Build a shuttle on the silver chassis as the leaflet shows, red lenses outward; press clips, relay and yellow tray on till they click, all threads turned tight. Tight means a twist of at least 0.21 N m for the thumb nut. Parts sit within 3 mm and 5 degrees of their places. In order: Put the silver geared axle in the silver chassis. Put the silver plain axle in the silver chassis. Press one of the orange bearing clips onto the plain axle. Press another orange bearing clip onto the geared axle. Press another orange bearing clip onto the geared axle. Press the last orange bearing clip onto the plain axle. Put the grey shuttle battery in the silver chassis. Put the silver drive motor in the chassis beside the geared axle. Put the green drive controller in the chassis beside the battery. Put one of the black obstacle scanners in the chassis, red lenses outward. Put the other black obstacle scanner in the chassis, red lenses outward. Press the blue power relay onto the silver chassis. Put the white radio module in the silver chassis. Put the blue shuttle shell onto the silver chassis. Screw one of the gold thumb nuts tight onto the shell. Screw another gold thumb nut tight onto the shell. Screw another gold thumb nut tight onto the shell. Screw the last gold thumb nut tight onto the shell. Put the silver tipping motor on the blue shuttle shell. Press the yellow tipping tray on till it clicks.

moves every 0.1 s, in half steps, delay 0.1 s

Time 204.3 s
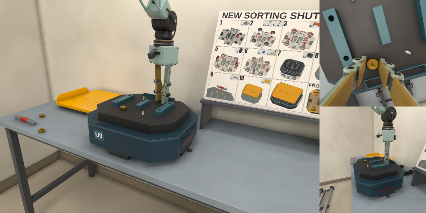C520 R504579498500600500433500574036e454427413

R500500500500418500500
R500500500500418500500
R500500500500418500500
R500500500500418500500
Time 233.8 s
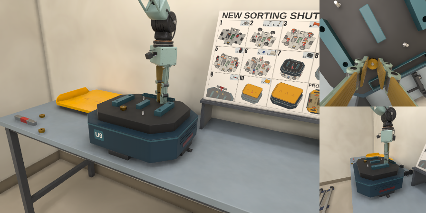C520 R503579498500600500465500594026e454428414

R500500500502582501500
R500500500500582500500
R499500502500582500500
R499500502500582500500
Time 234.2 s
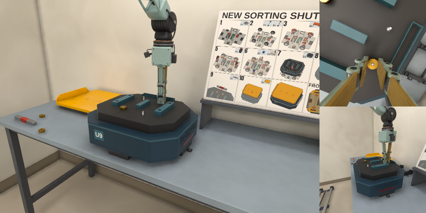C520 R504579498500600500525500597026e454428414

R500500500500582500500
R500500500500582500500
R500500500500584500500
R499500502500586500500
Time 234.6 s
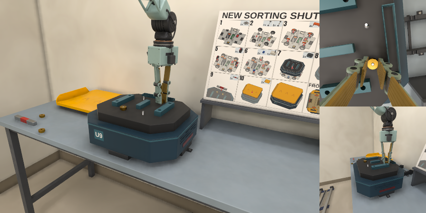C520 R503579498500600500575500566026e454428414

R500500500501578498500
R500500500502548501500
hold
R500498500499504502500
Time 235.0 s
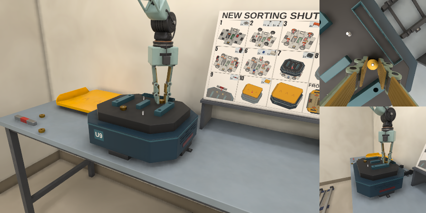C520 R503580498500600501596500528028e454428414

hold
hold
hold
hold
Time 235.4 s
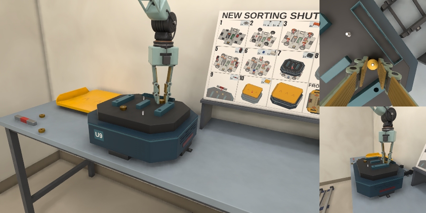C520 R503580498500600500596500527027e454428414

hold
R498496499
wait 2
R500496497500500500510
R500496497500500500508
hold
R500496500
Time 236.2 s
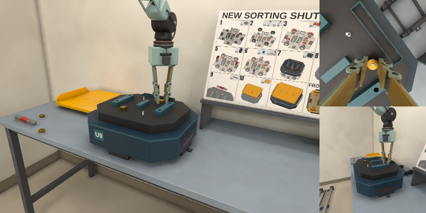C520 R503580498500600500596500527032e454428414

R499496502
R497480500
R488456499500494500509
R468440499500478500500
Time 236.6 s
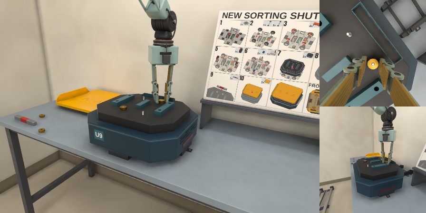C520 R503578498500600500596500527036e454427413

R444438499500460500500
R414448497500448500500
R390460495498440499500
R376480497497436500500
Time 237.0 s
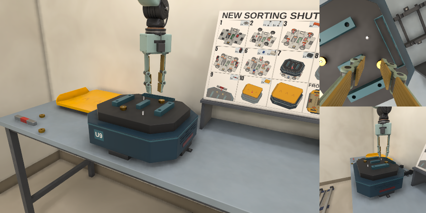C520 R492565497500600501586499551045e445417409

R372494496496436502500
R372506496498436503500
R370514495498434503500
R374520498499436502500
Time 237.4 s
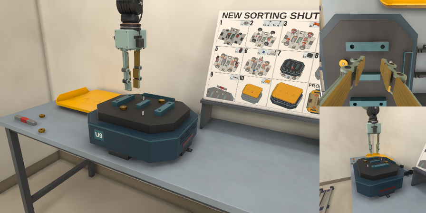C520 R465563496501600501553499585045e430408407

R374526498498436503500
R373528495498436503500
R375534496498434503500
R376536494498436503500
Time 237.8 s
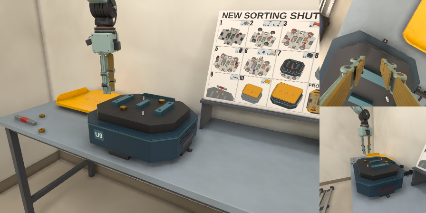C520 R439568495502600500508499600045e415405409

R377538495499436504500
R376542497499436504500
R377544495500436503500
R379548497500436503500
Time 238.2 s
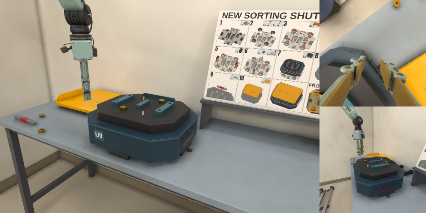C520 R413576494501600500461500592045e401406413

R380548495499434504500
R382552496499436504500
R384556497500436503500
R386562497500436503500
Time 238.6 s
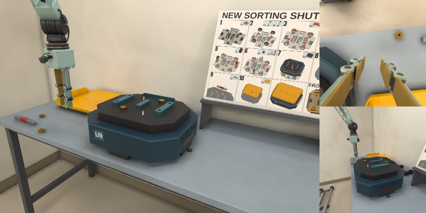C520 R387586493501600500422501563045e386411418

R391566498500436503500
R401570497499440504500
R415570498499448504500
R447560499502470504500
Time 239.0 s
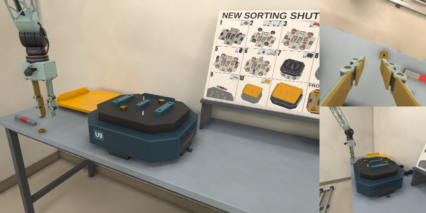C520 R364600492502600500402502521045e371419425

R474544498
R493520500
R500506500500502503500
R503500500
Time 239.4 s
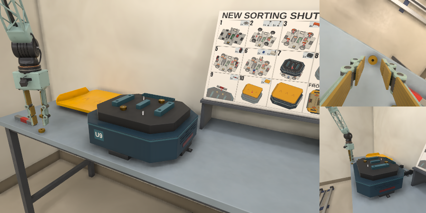C520 R356610492501600500400501508045e366426429

hold
hold
hold
hold
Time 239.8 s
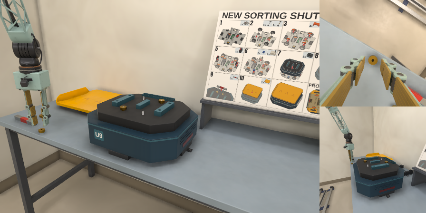C520 R357610492500600500400500508045e366426429

R500502500
hold
hold
hold
R499522502
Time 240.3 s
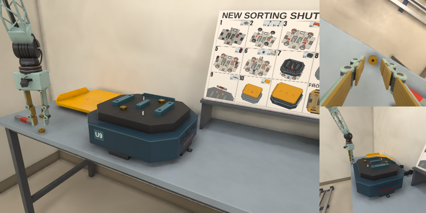C520 R357610492500600500400500508045e367426429

R499544502
R500552500
R500536500
R500518500
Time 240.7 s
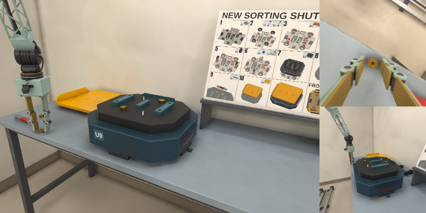C520 R357618492500600499400500508045e366431433

hold
hold
R500498500500500500471
R500500500
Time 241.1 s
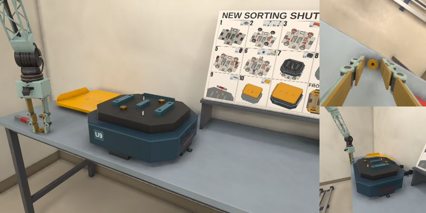C520 R357619492500600500400500508045e366433434

hold
hold
hold
hold
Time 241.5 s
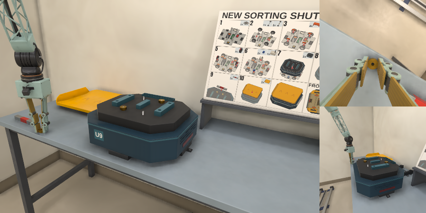C520 R357619492500600500400500508026e366433434

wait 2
R502480501
R506456499500498500500
R519426494500482500500
R537414490500464500500
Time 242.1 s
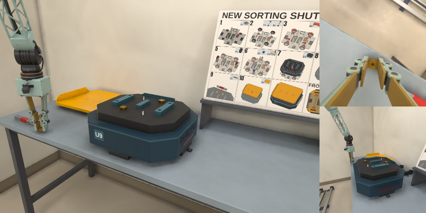C520 R357615492500600500400500508026e366429432

R562410486499450502500
R581418480497442500500
R596428476497438500500
R605438474497438498500
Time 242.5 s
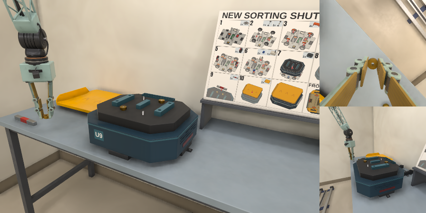C520 R369597489499600501403500474026e376415421

R612446472498440496500
R613452470498438496500
R614456472498438496500
R616460473498438496500
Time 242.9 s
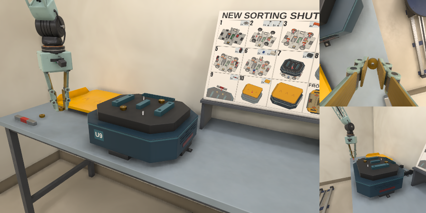C520 R391585483499600501425500434026e390405412

R615464470498438496500
R617468468498438496500
R618472469498438496500
R620474471498438496500
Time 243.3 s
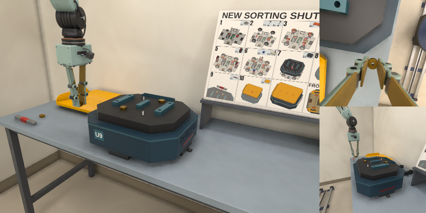C520 R415577477499600501462501408026e404399405

R620478471498438496500
R620478471500440497500
R620482471500440497500
R621484469498438496500
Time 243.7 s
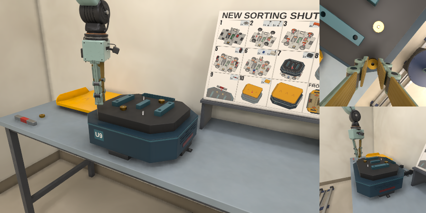C520 R440572471499600501507501400026e419397398

R621488469498438496500
R621490469498438496500
R617496471501442496500
R608502474501448496500
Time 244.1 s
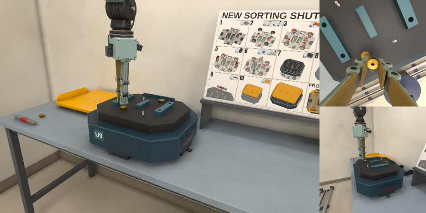C520 R465569464498600500550501413026e432397393

R581510480501466496500
R552514486
R524512495
R507504500498500496500
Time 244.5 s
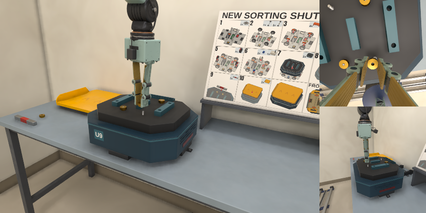C520 R483571460498600501571502429026e443400391

hold
hold
R500514500
R500524500
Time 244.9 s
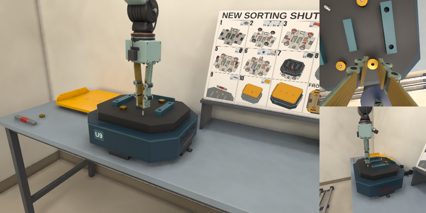C520 R484571460500600500571500429026e442400391

R502528501
R500522500
R500520500
R500520500
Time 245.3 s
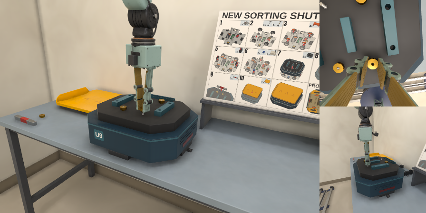C520 R484576460500600500571500429026e444403394

R500512500
hold
hold
R502506501500500500510
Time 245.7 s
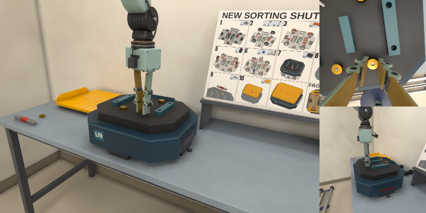C520 R484578460500600500571500429026e444403395

R502506501500500500508
hold
hold
R498496499500500500477
